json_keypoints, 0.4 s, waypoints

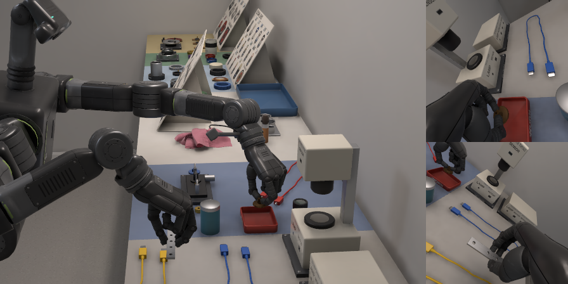R 405 -455 127, -1 0 -100, 100 -3 -1, 10, tips 15 34 124, 23 59 125, 6 59 125, -10 38 58, -22 41 51. L 629 -194 57, 0 0 -100, -50 87 0, 1, tips 18 -34 106, 19 -55 108, 7 -45 64, -10 -42 57, -22 -41 52. Base. Camera 381 -1491 733, 9 93 -37, 99 -10 0
{"right": {"points": [405.6, -455.3, 247.1, 389.7, -455.0, 127.2, 420.0, -455.8, 127.1], "thumb": [15.5, 33.6, 124.3], "index": [23.2, 59.1, 125.3], "middle": [6.0, 58.8, 125.2], "ring": [-9.7, 37.8, 58.4], "little": [-21.7, 41.4, 51.0]}, "left": {"points": [629.5, -194.8, 176.6, 624.0, -185.5, 56.6, 634.4, -203.4, 56.5], "thumb": [18.0, -34.1, 106.4], "index": [18.7, -55.0, 107.9], "middle": [6.5, -44.6, 63.9], "ring": [-9.7, -42.5, 57.0], "little": [-22.0, -41.1, 51.9]}, "base": [0.0, 0.0, 0.000]}

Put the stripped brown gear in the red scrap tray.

{"right": {"points": [405.7, -455.3, 247.0, 395.0, -455.1, 127.1, 415.0, -455.7, 127.0], "thumb": [17.2, 56.2, 115.5], "index": [21.6, 49.0, 121.8], "middle": [5.4, 47.2, 119.6], "ring": [-9.8, 37.8, 58.4], "little": [-21.0, 40.6, 51.4]}, "left": {"points": [629.3, -193.6, 165.4, 624.0, -184.5, 45.4, 634.0, -201.8, 45.3], "thumb": [17.9, -36.2, 105.3], "index": [19.1, -50.6, 105.1], "middle": [6.5, -44.6, 65.0], "ring": [-9.8, -42.5, 57.0], "little": [-21.3, -41.6, 51.5]}}
